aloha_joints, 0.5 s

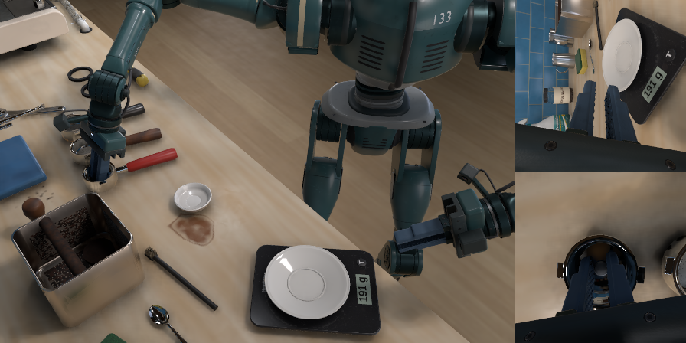R joints 38 103 -57 95 -95 55 41, 362 -631 24, 26 -23 -94, -65 -76 1, 15. L joints 60 30 -54 87 -75 51 -134, 550 -11 138, 18 -91 -37, -7 36 -93, 12. Torso joints 410. Camera 1045 -171 750, -71 -11 -70, -14 99 -1
[1.047, 0.529, -0.944, 1.526, -1.310, 0.884, -2.345, 0.11, 0.670, 1.793, -0.998, 1.662, -1.665, 0.966, 0.712, 0.14, 0.410]

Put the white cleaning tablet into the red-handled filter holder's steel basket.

[1.046, 0.529, -0.944, 1.527, -1.310, 0.884, -2.345, 0.11, 0.672, 1.796, -0.995, 1.663, -1.662, 0.970, 0.710, 0.27, 0.410]
